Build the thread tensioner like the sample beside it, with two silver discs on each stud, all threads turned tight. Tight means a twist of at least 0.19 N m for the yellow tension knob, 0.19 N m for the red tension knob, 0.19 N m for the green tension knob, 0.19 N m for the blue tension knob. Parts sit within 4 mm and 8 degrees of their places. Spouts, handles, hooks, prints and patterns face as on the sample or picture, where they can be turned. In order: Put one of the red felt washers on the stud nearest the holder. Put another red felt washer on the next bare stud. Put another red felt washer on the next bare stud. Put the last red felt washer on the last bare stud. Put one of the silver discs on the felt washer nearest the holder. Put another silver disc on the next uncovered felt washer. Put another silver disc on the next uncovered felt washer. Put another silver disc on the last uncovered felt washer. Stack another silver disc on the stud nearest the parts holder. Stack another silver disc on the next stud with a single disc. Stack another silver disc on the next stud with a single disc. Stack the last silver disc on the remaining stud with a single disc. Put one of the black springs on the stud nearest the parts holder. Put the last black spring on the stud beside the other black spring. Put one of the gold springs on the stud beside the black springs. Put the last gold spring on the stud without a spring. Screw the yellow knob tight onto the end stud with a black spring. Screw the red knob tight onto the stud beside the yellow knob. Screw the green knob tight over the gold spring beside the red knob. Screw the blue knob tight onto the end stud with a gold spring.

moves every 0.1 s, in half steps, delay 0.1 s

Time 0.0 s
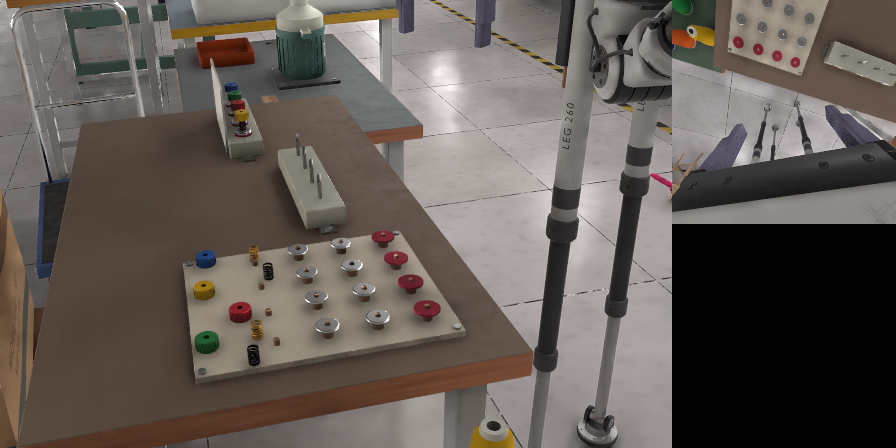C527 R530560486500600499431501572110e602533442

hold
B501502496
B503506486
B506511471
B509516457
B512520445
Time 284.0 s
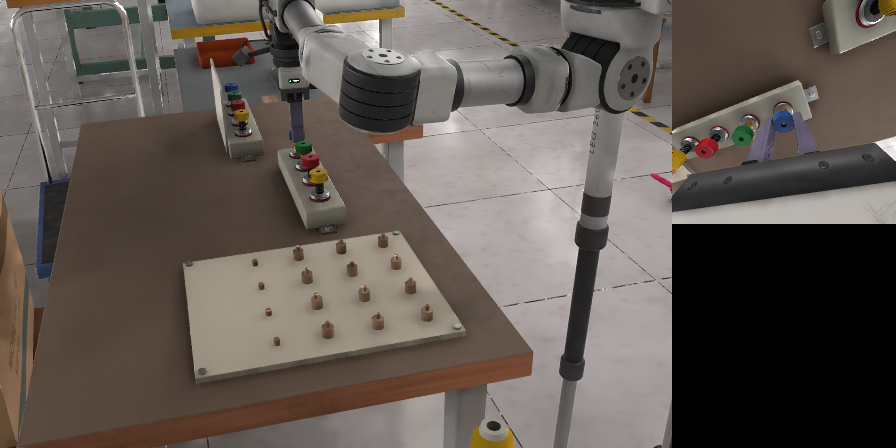C527 R477618559500600500502500600026e509573476

R497500496500610500500
R498500498500606500500
R498500498500586500500
R498500498500562500500
R498500498500532500500
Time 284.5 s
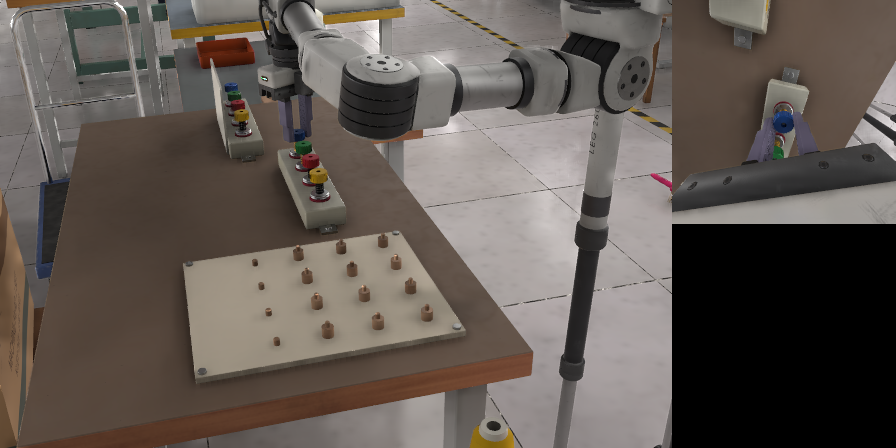C527 R477618559499600499582501558026e509575476

R498500498500512500500
hold
hold
R498500500500498500510
R498500500500498500508
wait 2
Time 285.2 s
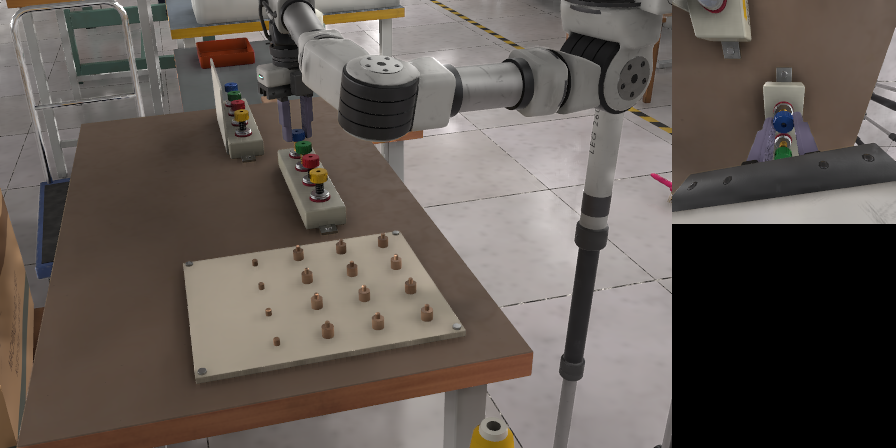C527 R477618559499600499589501545026e509575476

hold
R500500500500500500500
R502500500500492500500
R500500500500454500500e500502500
R500500500500412500500
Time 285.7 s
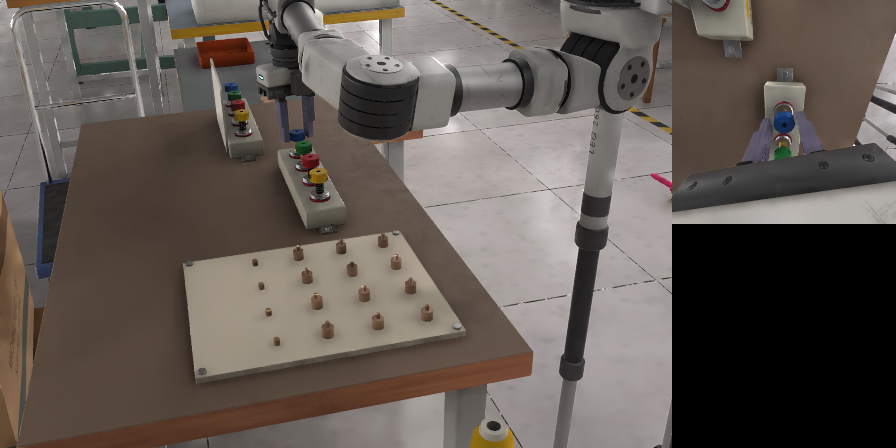C527 R477618558499600499586501550034e509575476

R500500500500390500500
R500500500500386500500
R500500500500386500500e500498500
R500500500500392500500
R500500500500430500500
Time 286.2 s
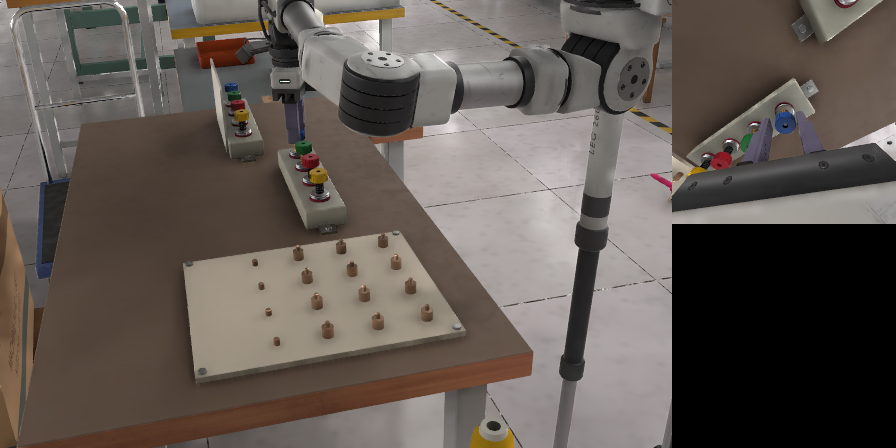C527 R476618558499600499505501600034e509573476

hold
hold
R500500500500500500483
hold
hold
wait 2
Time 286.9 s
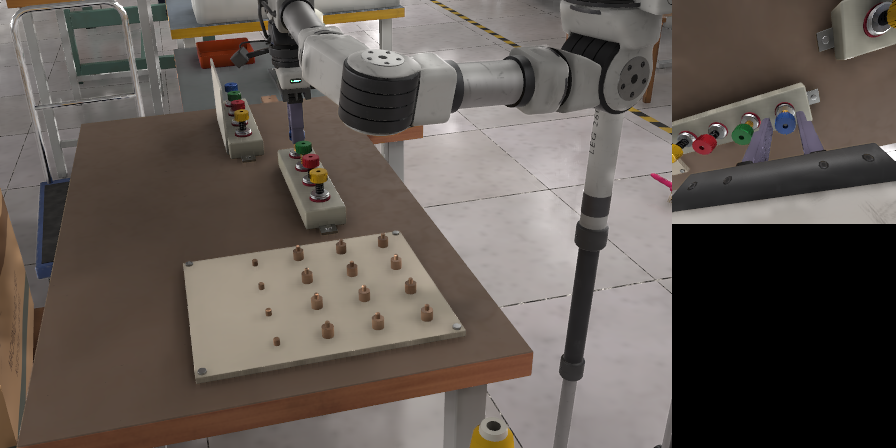C527 R476618559499600499484500599028e509573476

R502500498
R502500498500504500500
R502500498500520500500
R502500498500538500500
R502500498500548500500
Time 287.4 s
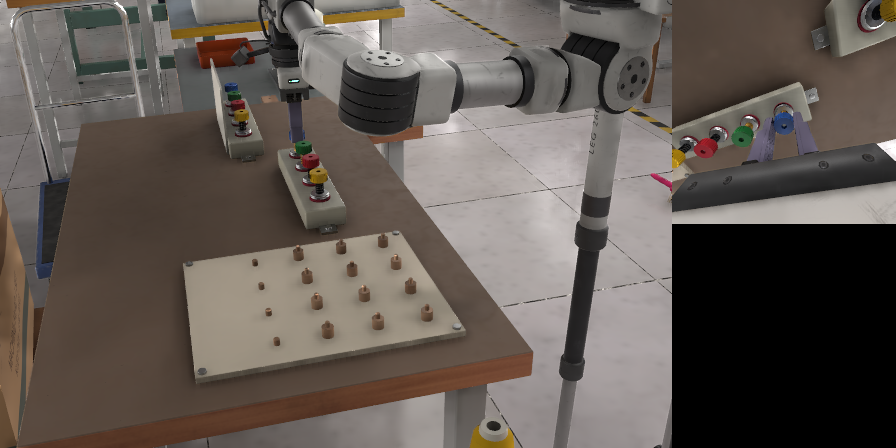C527 R476618559499600500493500600026e509573476

R502500498500550500500
R502500498500550500500
R502500498500548500500
R501500496500534500500
hold
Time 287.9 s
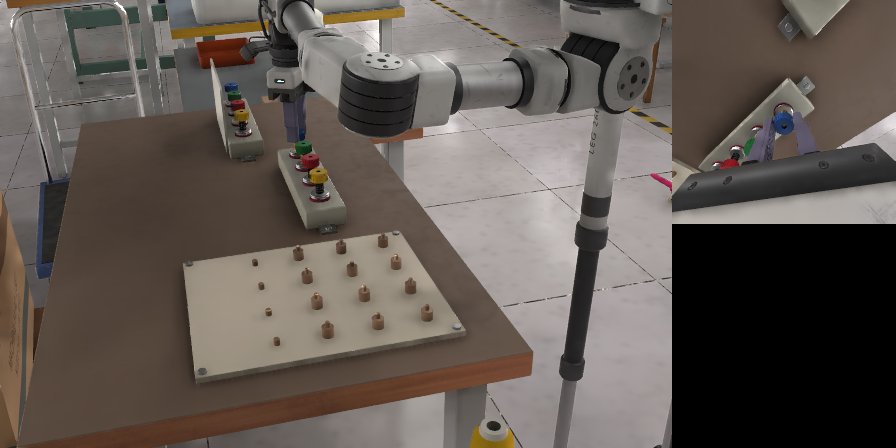C527 R476618559499600500533501595026e509574476

hold
hold
R500500500500500500500
hold
hold
hold
R500500500
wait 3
R500500500500500500510
R500500500500500500509
hold
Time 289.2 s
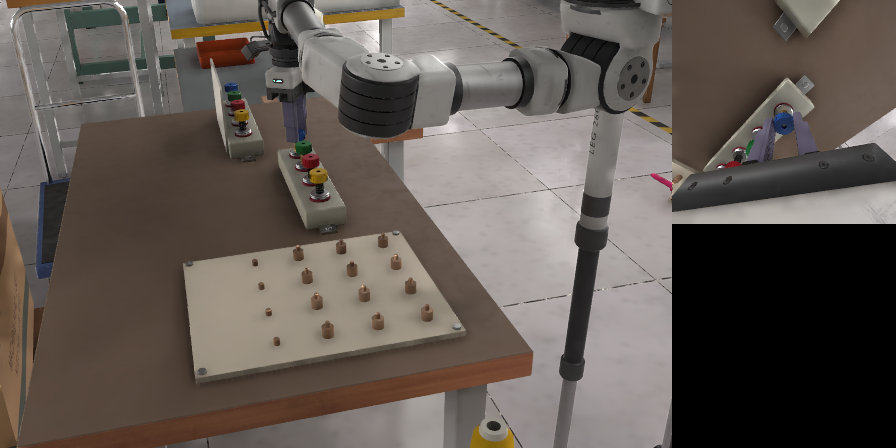C527 R476618559499600500535501594026e509574476

hold
hold
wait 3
R500490498500502500500
R502478498500504500500
R502460498e506454499
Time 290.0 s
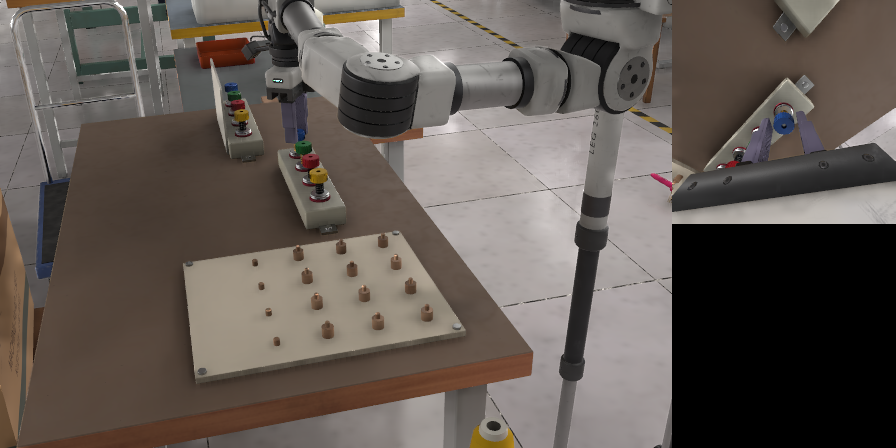C527 R476617559499600500535501594035e509574476

R504446499e508434503
R516432502e509440505
R531426508e507458505
R548432511
R559442514
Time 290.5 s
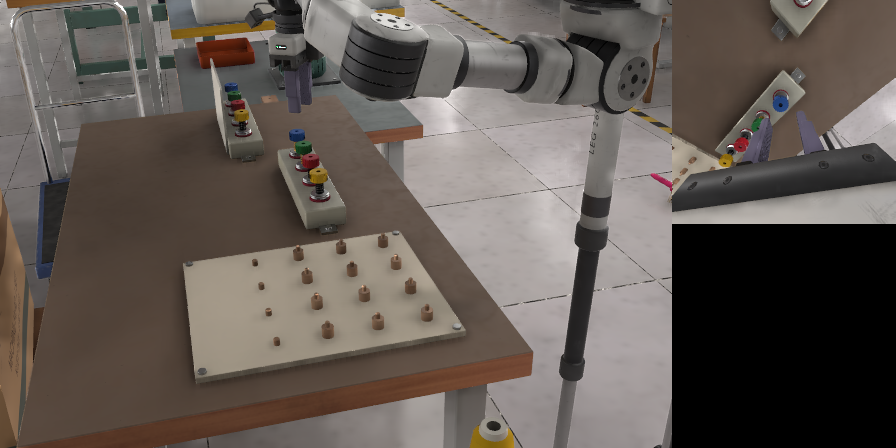C527 R480602559499600500536501593035e511561477

R554456513
R544468510
R531478506
R519486503
R508492503
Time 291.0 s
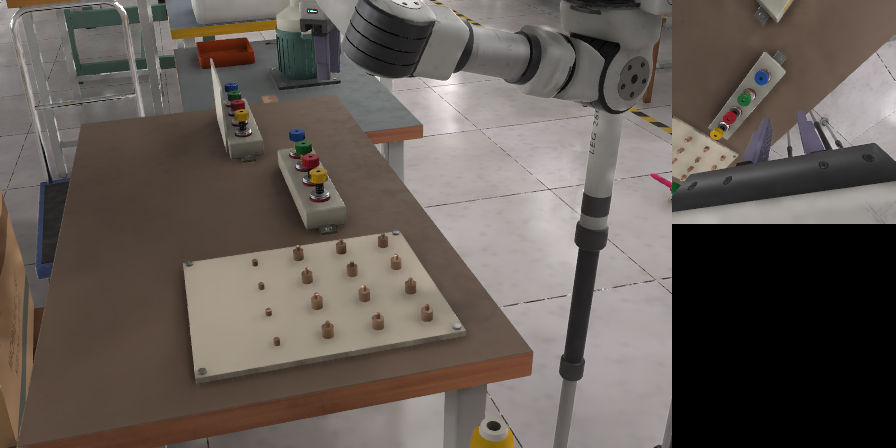C527 R492591562499600500537501593035e512555477

hold
hold
hold
hold
hold
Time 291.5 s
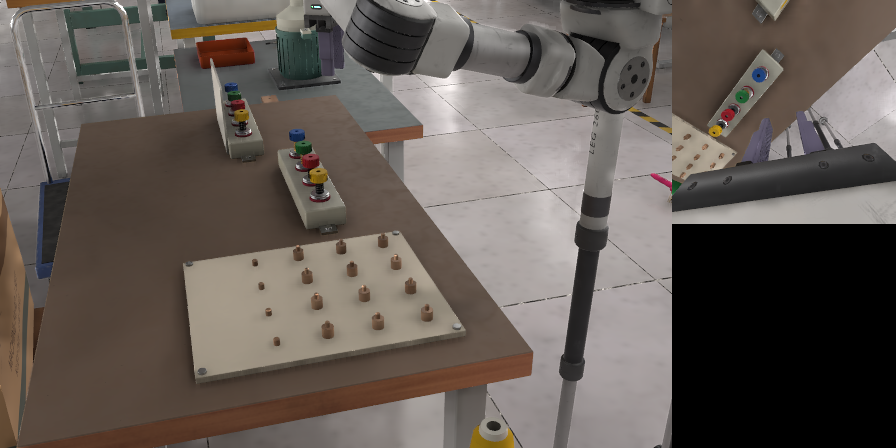C527 R494590563499600500537501593035e512554478

hold
hold
hold
hold
hold
